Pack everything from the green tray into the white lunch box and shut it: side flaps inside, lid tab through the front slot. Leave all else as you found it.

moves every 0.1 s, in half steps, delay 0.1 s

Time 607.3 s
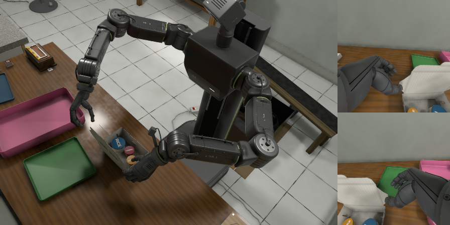C550 R445707409545573448415516450032t513517604i518561605m503562605r490562602l477564592e463668517 L489707365447573543548484586032t512483605i518438606m503438605r490438602l477436592e599688374

R505504498t500505500i500495500m500495500r500495500l500494500 L498502504t500494500i500506500m500505500r500505500l500504500
R507508495 L496508507
R512514490i500495500m500495500r500495500l500494500 L492514512i500507500m500505500r500505500l500504500
R515518487t500504500i500495500m500495500r500495500l500495500 L488520514t500495500i500507500m500505500r500505500l500505500
R519522485i500495500m500495500r500495500l500495500 L486522515t500496500i500506500m500505500r500505500
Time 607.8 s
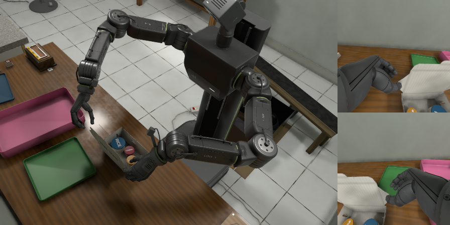C550 R446709407545573448415516450020t513522604i518555605m503556605r490556602l476557592e463669516 L488709366447573543548484586019t512477605i518446606m504444606r490444602l477441592e597689374

R519522485t500504500i500495500m500495500r500495500l501495500 L486522515t500496500i500507500m500506500r500505500l500505500
R515520487t500504500i500495500m500495500r500495500l501495500 L487518513t500495500i500507500m500506500r500505500l500506500
R512514490t500504500i500495500m500495500r500495500l500495500 L490514511t500495500i500507500m500506500r500505500l500506500
R508508493t500504500i500494500m500495500r500495500l500495500 Lt500495500i500506499m500506500r500505500l500506500
R505502498499502502500t500504500i500494500m500495500r500495500l500495500 L500504504t500495500m500506500r500506500l500506500
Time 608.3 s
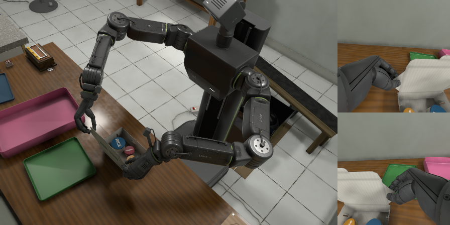C550 R449713404545573448415516450007t513528604i518547606m503548605r490548602l477549592e464669513 L485713369447573543548484586002t513469605i518456606m504453606r490452602l477450592e595691375

R509500504499508502500t500504500i500494500m500495500r500495500l500495500 L505500509497492501500t500495500m500505500r500506500l500506500
R514498512500516504500t500504500m500495500r500496500 L510498516496484500500t500497499i500502499m500501499r500508500l500507500e507492499
R525498517498526508500t500505500m500499500e504478502 L516498526492474503500t501492497i500505498m500501498l500506499e510490498
R532500520496534512500t500504499i500498499m500499499r500495500l500495500e513452504 L518500531489466504500t501490496i499506498m500502498e505492498
R537502520494540513500t501508497i500497499m500498498e514458498 L519500534486460506500i499505498m500503498
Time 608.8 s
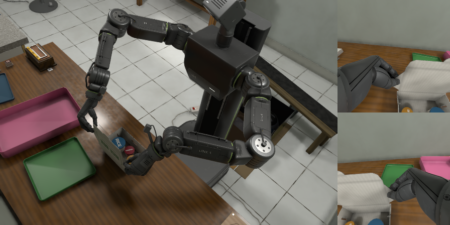C550 R451713406534574442408512462000t513531605i518541605m503545606r490542603l476543592e465664515 L487713371441574533537488592000t512467604i518458605m503454606r489461603l476460591e597689374

R539504517492542516500t501509496i500496498m500497498r500497499 L516502535485458508500t501492497i499506498m500505498
R538506514489542517500r500497498l501499500 L513506538482458509500
R539508512486540520500t501508497e501504485 L512508539480460513500t502493498e471502505
R540512513482534522500i499495498r500499499e493536479 L513512542477464515500e471494505
R542516514480526526500e488554479 L513516542473474518500e472490506
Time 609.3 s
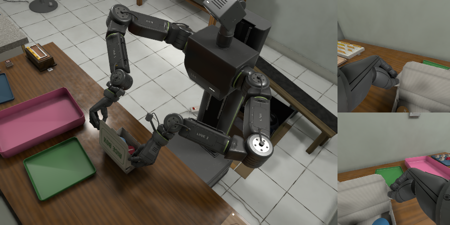C550 R457714410505571430400497490000t513532604i518542605m503543605r489539602l477540592e466662513 L491714377430571503507503600000t512466604i518456606m503456605r490462602l476460591e595689375

R539520517483508530500e483566494 L515518537470492516500m501502499e490498502
R531522518486492533500e481566511 L518522531467510513500e510508498
R522524518492478534500e481564529 L520522523467522508500e527514495
R518524518494472535500e483562539 L520522519466530505500m499500500e536516495
R512524517496468536500e487560545 L518520513465532503500e540512495
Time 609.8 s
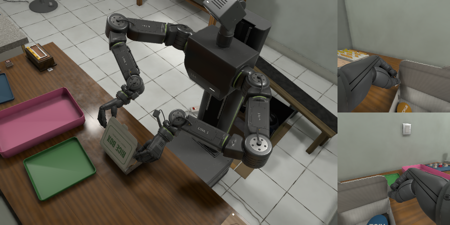C550 R462718414492563423404473488000t513532604i518542605m503543605r489539601l477540592e462675517 L495718382423563490509527596000t513467605i518454607m504457605r490462602l476460591e598690374

R508522515497470534500m500499500 L515518510465532503500
R505520513497474530500 L512516508470526501500m501502499
R504516511497480523500 L508514506477522502500
R504512506499486515500 L504508504485514499500
hold
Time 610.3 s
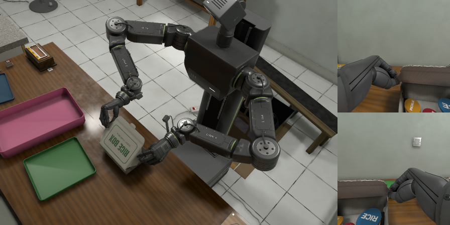C550 R463721417493560420415455473000t512531604i518540605m503544605r489539601l477540592e460682524 L498721383420560492525545586000t511468605i518457606m504456605r490462602l476460591e605693374

Ri500498499 L501500503
hold
L499500502500500500500t503491497i499507497
hold
L499498502
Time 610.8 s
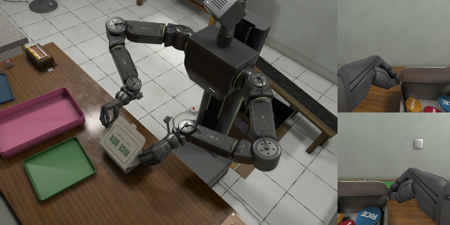C550 R463721417494559420416454472000t512531604i518540605m503544605r489539601l477540592e460682525 L498721383420560492526546585000t511468605i517458605m504457605r490462602l476460591e605693374

Lt503492497i500505498
L500500500496506500500t501497499i500502499m500501499
L504502497492512498500t500501500i500499500m500499500
L506506492486522497500t500501500m500498500r500498500l500498500
L509508487479530496500t500501500i500498500m500497500r500497500l500497500
Rt503509497 L512508484476536495500t500502500i500497500m500497500r500497500l500497500
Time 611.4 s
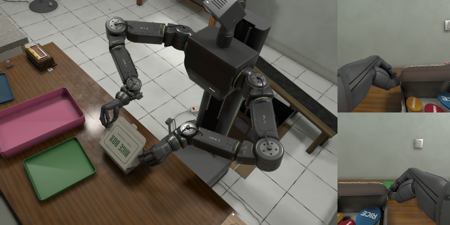C550 R463721417494560420416454472000t512531604i518540605m503544605r489539601l477540592e460682525 L498722382420560496535552578002t511470605i517456605m504455605r490460602l476459591e609693374

L513508482476538495500t500505500i500493500m500495501r500494500l500494500e547490501
L511500478478538491500t501505500i500492500m500495501r500488500l500490500e538478501
L508492475478536489500t501502500i500495500m500496500l500492500
L500482478480532486500l500493501
L491474482482528487500
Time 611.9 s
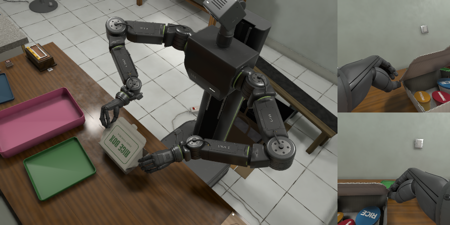C550 R463721417494560420416454472000t512531604i518540605m503544605r489539601l477540592e460682525 L500722378425565507557560556013t512474605i517448605m504449605r490448602l476448591e617689374

L483476494487526487500m500499500
L479482505488524488500
L479494519489520490500
L482502527491514491500
Rt503510497i499499500m501497498 L485510530494510495500
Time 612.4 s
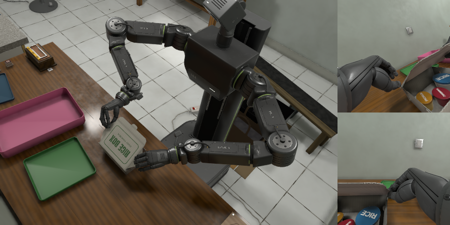C550 R463721417494560420416454472000t512531604i518540605m503544605r489539601l477540592e460682525 L496720379432573512570559540013t512474605i517448605m504448605r490447602l476446592e614682374

L484510532
L485510535497502501500t501500500
L485506535498498504500
L488502532499496506500t502500500
L491500527499496506500t503501500
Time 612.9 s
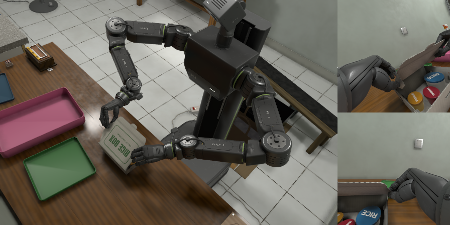C550 R463721417494560420416454472000t512532604i517542605m504545605r489539601l477540592e460682525 L493722385432573512571560538012t510473604i517448605m504448605r490447602l476446592e610684373

L496498518t504501500
hold
Ri500496498 Lt504500500
hold
Lt503499500
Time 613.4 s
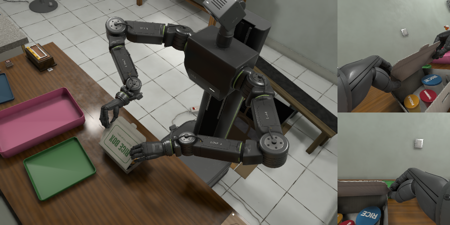C550 R463721417494560420416454472000t513532604i517542605m504545605r489539601l477540592e460682525 L492721387431571511569561538014t513474604i517448605m504448605r490447602l476446592e609685373

hold
hold
hold
hold
L499498502t499500500i500505500m500504500r500506500l501506500
L497496501
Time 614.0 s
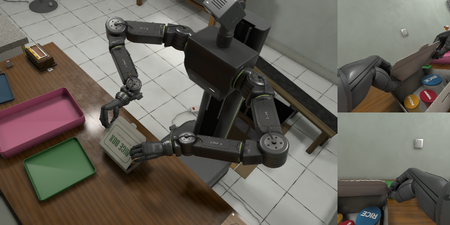C550 R463721417494560420416454472000t513532604i517542605m504545605r489539601l477540592e460682525 L492721387431571511569561538012t513474604i517449605m504449605r489449603l476447592e609685373

Li500505500m500504500r500506500l500507499e496494500
L498496499m500504500r500506500l500506499
Li501500500m500504500
Lm500505500
L499498502t501497500i500502500m499500500r500503499l500502500
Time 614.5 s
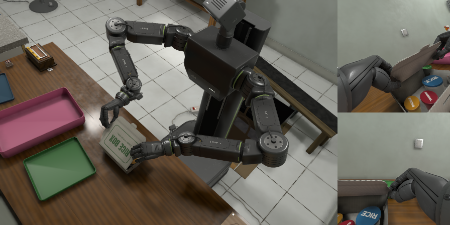C550 R463721417494560420416454472000t513532604i517542605m504544605r489539601l477540592e460683525 L491721387431571511569561538009t512475605i518453606m504455605r489457603l477456591e608684373

Lt501492498i499505498m500500499
Lt501488497i499507498m500501499
Lt501489497
Li500506498m500502499r501503499l500501500
Lt500495498l500502500
R501500503501498503500t502504499i500498500m500498500 Li500505498
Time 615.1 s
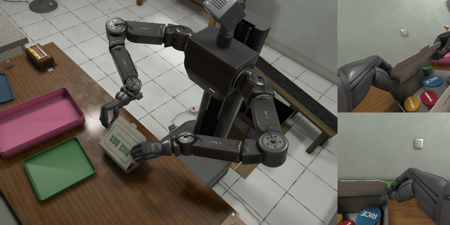C550 R463721417494560420416454472000t513532604i517542605m504545605r489539601l477540592e460683525 L491721387431571511569561538001t513470604i518456605m503456604r490459602l476458591e608684373

R498502504501492507500t500501500i500501500m500500501 Lm500501500r500502499
R494504508503482513500t500499500i500501500m500501500r500501500l500501500 Lt500494499
R488508510502474519500t500499500i500502500m500502499r500502500l500502500
R484510514504468524500t500498499i500506501m500503499r500503500l500503500e500520545 Li499503499
R481510515503464526500i500504500m500503500r500504500l500503500 Lt500493498i499504499m500501500
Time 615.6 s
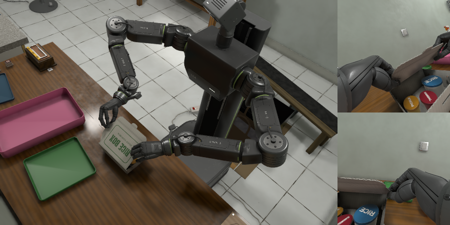C550 R462722418498560420425446461003t513529605i517543606m504547605r489541601l477541592e460684530 L491721387431571511569561538002t513471604i518457605m503456605r489459602l476459591e608684373

R479504514507462526500t499496499i500511499m500505500r500507500l500508500 Lt500492498m500502500
R477496511511462523500t499496500i500512498r500507500l500510500 Li500505499l500501500
R476484504514466521500i500511499r500508501l500507500 Lm500502499
R480474495514470516500t500500501i500503500r500506501l500506500 Li500506498
R492474485513474513500 Lm500502499
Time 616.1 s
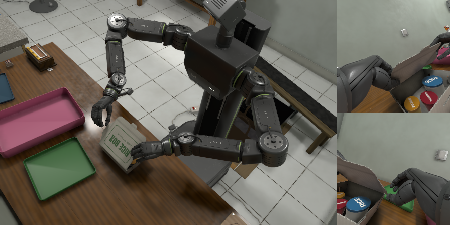C550 R457721419508567426448440439015t512525604i517555605m504551605r489551602l477552592e461683536 L491721387431571511569561538001t512470604i518457606m503457605r489459602l476460591e608684373

R506482479512476512500i500497500m499501500
R518492478510480512500
R527502482509484509500
R531508486505488507500
R533512487
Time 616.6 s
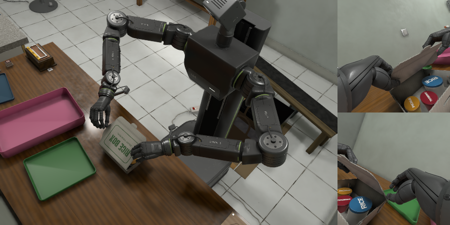C550 R460720415513573433462441429013t512527605i517552605m503552605r489553602l477554592e461679532 L491721387431571511569561538001t512471605i518457606m503457605r489459602l476460591e608684373

R531510486
R527508486498504499500
R518506491 Lt499492497i500504498
R512502495499504497500t502500500e500496487
Rt503499500e500496491 Lt500490497m501502499
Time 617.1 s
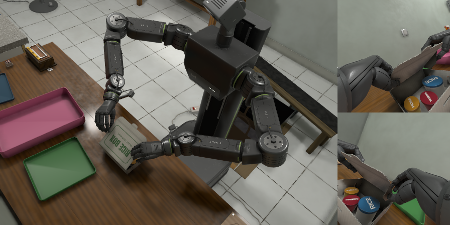C550 R465722413513573433461441429012t511528604i517552605m503552605r489553602l477554592e461679529 L491721387431571511569561538001t512471604i518457605m503457605r489459602l476460591e608684373

Lt500489496i499505498
R502500501 Lt500488496m500503498
Li499506498
hold
R504500502497500501500t503498500 L503502504498500504500
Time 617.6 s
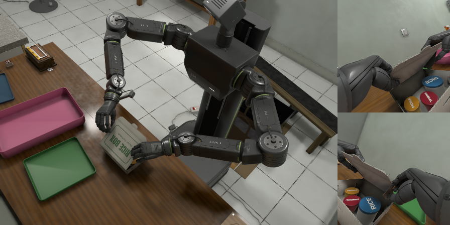C550 R465722413513573433461441429012t512527604i517552605m503552605r489553602l477554592e461679528 L491721387431571511569561538000t511470604i518457605m503457604r489459602l476460591e608684373

R505504503t503498501 L504504504496500504500
R506508505496500503500 L506508505492500507500
R506510505496500503500 L505510507491500509500
R506512505496500504500 L507512508490500511500
R506512505496500504500 L507514508490500511500
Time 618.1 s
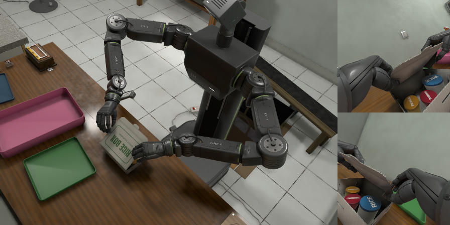C550 R466724413512572431462439430014t513526605i517552605m503552605r489553602l477554592e460682530 L492722388427568507566567535000t511470604i518457605m503457604r489459602l476460591e609689373

R504512504496500504500 L507514508490500511500
R504514506496500504500t501500500 L507512508490500511500
R500512509 L505512507491500509500
R493510514496502503500 L504512506491500509500
R488496523499506502500e503492517 L504512506492500507500
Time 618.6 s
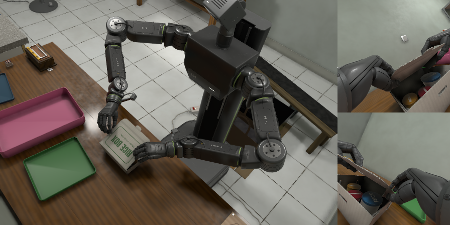C550 R465727415509570429464436432014t514526605i517552605m503552605r489553602l477554592e460686531 L493725389422563502560574530001t511470604i518457605m503457604r489458602l476460591e611695374

R487480527503508504500 L504512504493500505500
R499454515505508507500t500501500 L503510504495500506500
R516442499510506512500t499501499 L504508502496500504500
R539450479517500515500 L502508501496500503500
R556468468522496518500t499500500 L502506501
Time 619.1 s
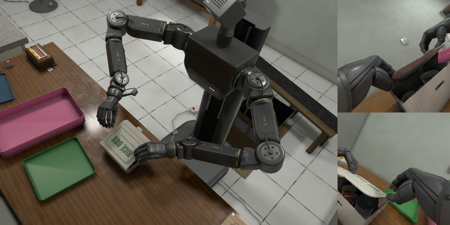C550 R466719416502573432464437431013t513527604i517552605m503552605r489553602l477554592e461675531 L494726390419559499557578526001t511470604i518457605m503456605r489458602l476460591e611699374

R566484461524492519500
R569492460526490520500 L500504500500500500500t501489497m501505498
R568500458526490520500e527440418
R566508457524490519500 Le496496498
R561516463521490517500
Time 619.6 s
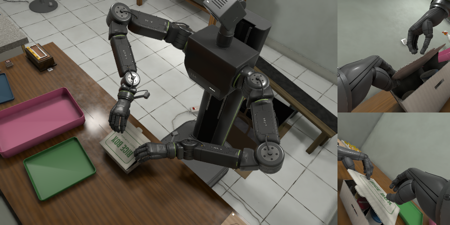C550 R480718408495585447477447418013t513526605i517552605m503552605r489553602l477554592e466660514 L494727389419558498556579525001t512471604i518457605m504457605r489458602l476460591e611699374

R551518469518492513500
R533518483512494508500
R519514494
hold
hold
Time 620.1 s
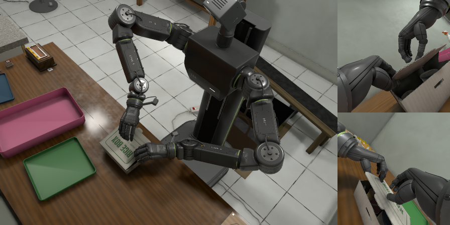C550 R487721404492588454484453413012t512528604i517552605m503552605r489553602l477554592e470656505 L494727389419558498556579525001t511471605i518458605m504457605r489458602l476460591e611699374

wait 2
R502502501500502500500t501497500 L502500501t501494498i500503499m500502499r500501500
R503502504t501497501 L505500498t499500500i500501500m500501500r500501500
R503502504 L512498490t500501500i500499500m500499500r500499500l500499500
R503502504t501496501 L520498483t500501500i500498500m500498500r500498500l500498500
R503504504 L525496477t500501500i500496500m500497500r500497500l500497500
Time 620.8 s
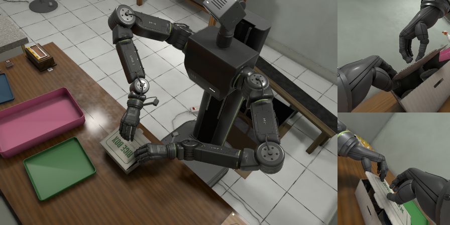C550 R487722404492588454483453413011t513528604i517552605m503552605r489553602l477554592e470656505 L495727388419559499556579526005t511474605i518457606m504456605r489457603l476460591e613699374

R503506504 L526492475501502498500t500501500m500497500r500497500l499497500
R503510504t499495501 L521468475497516492500t501502499i500493500m500494500r500493499l499493500
R504514504 L512448475495530484500t501501499r501493499l500490500
R504518506 L493444479492538476500t501499499m500496500
R504522506t498496501e490526497 L471456481491540469500t501497499i500498500l500494500
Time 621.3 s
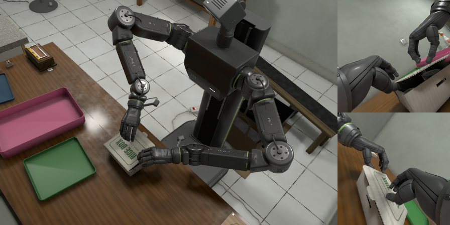C550 R488724405491588454483453413011t514528604i517552605m503552605r489553602l477554592e469658505 L499722383423563506563575518018t512480605i518449605m504449605r489449602l476450591e619694374

R502526505t498492502e487534498 L455472487492536462500t501495499l501497500
R500528504t498488503e486540497 L447482489492532458500t500493499
R501528503t499483504 L446488491491528455500t501492499e409424504
R502526501t500478506 L448490492490524453500t502491498e401430511
R504526500t500474506 L450492493491518451500t502489498
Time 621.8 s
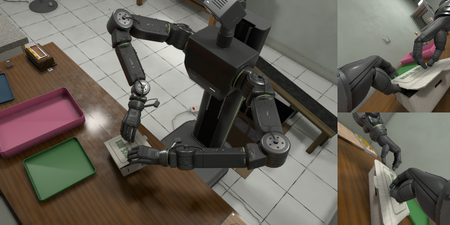C550 R487726406491588453483452414001t512540600i517553605m503552605r489553602l477554592e467662506 L490719381447583519584555495021t511482605i518448605m504448605r490448602l477446591e603681374

Rt501471507 L451494496492514449500t502488498
Rt501469506 L454498502490510448500t502488498
Rt502484506 L457504506491508446500t501495500i500501500r500501500l500501500
R510528498t503493503i501494498m500498499 L462510513492504445500t502492499i500503499r500505501l500505500
Rt503495502 L464518518491500442500t502485497i500505498m499503500
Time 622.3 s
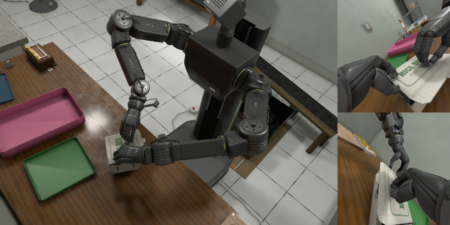C550 R487725406490587452483451415002t510540600i516557606m503552605r489553602l477554592e467663506 L482720380480596518596523483026t511487605i518449605m504448603r490450600l477447591e582672380

Rt503494503 L469526522493496438500t502479497i499505498m499502502r499498503l500500501
L470530525493492434500r499493505l500496500
L475520523494490444500
Rt500489503i501501501m500502501 L488512521495490460500t503493498m500502500
Rt500488503 L497506514t500505502i501494502m500498501r500499500l500499500
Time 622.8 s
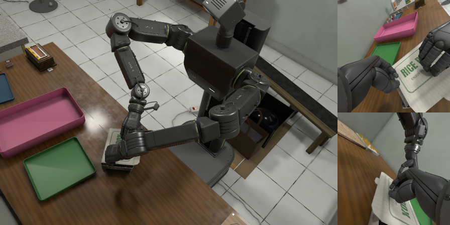C550 R488729405492588454483453413003t513535602i517550604m503551604r489553602l477554592e467664505 L476725384518597515598485485004t513469602i517454603m503450604r489448602l477447591e561670393

Rt500488503 L502504505498496490500t500505502i501496502m500498501
Lt500499500i500499500m500499500
Rt500494501 Lt500501501i500498500m500499500
hold
hold
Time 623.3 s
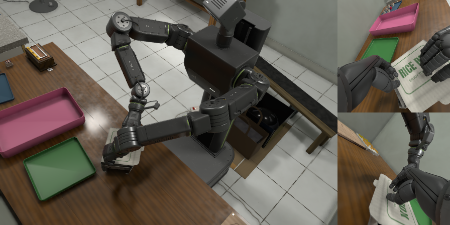C550 R488729405492588454483453413013t513526605i518552605m503552605r489553602l477554592e467664505 L476726385524596515597478488010t513472604i517450605m503448605r489447602l477446591e559670395

hold
hold
L504500502
Rt499495501
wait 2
L500498504496500498500t500506500i500494500m500494500r500494500l500494500
L496498507495502497500t500512500i500488500m500488500r500491500l500489500
L489498513490502497500t500516500i500484500m500484500r500488500l500485500
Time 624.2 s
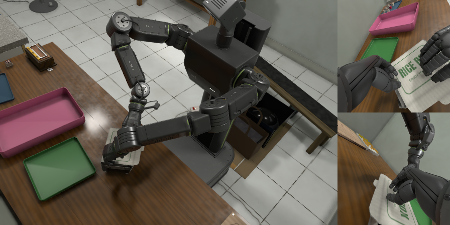C550 R488729405492588454483453413013t513526605i518552605m503552605r489553602l477554592e467664505 L476726385525596513597477488024t512479605i518442605m503442605r489442602l477440592e558670396

L486498515487502498500t500518500i500483501m500484501r500485500l500483500
Rt499496501 L483498516486502497500t500516500i500485500m500485500r501486500l500485498
L482498518486504497500i500490500m500490500r500487500
L482498518486504497500
L482498518484504496500
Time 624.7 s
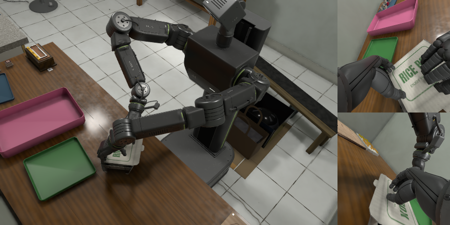C550 R488729405492588454483453413013t513526605i518552605m503552605r489553602l477554592e467664505 L472726388527596503596474488065t512499605i518422605m503422605r489422603l477423591e554669401

L482498518484502496500
L481498520484502496500
L481500520486502497500
L484502519486502497500e479514525
L489510517487502498500e484518514
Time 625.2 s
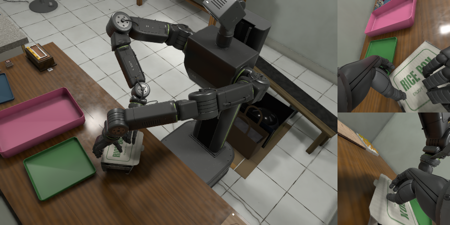C550 R488729405492588454483453413013t513526605i518552605m503552605r489553602l477554592e467664505 L468726391529595492595470490066t512500605i518421605m503422605r489421603l477423591e549669407

L495518515
L501524512496502500500
L506528510
L513526506e508512484
L515520501e512510481
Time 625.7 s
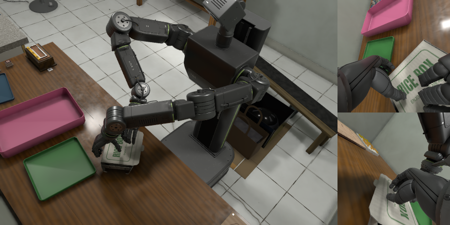C550 R488729405492588454483453413013t513527605i518552605m503552605r489553602l477554592e467664505 L467731393530595488595469490066t512500605i518421605m503422605r489421603l477423591e549671406

Rt499496500 L515512496502500501500e507512481
L515504487503498499500e507514486
L514500480505498498500
L519498471507498499500
Rt499496501 L521500466510498498500
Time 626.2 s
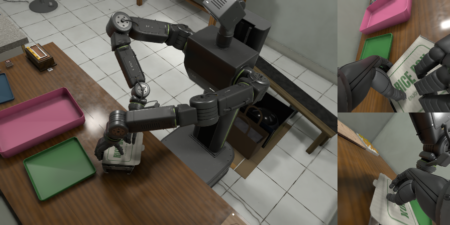C550 R488729405492588454483453413013t513526604i518552605m503552605r489553602l477554592e467664505 L470732390530595491594469490066t512500605i518421605m503422605r489421603l477423591e551673402

L528500462510496498500
L530500461512496499500
L532498462512496499500i500501500
L536498464513496497500
L537500467511496496500
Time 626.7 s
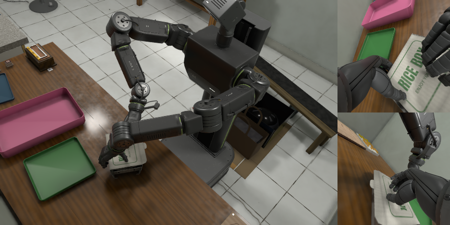C550 R488729405492588454483453413014t513526604i518552605m503552605r489553602l477554592e467664505 L476732383532595500594468490066t512500605i518421605m503422605r489421603l477423591e555675398

Rt499497501 L539500470511496496500
L540500473510496498500
L544498475512496499500
L546498476512496499500
L543498481510496498500
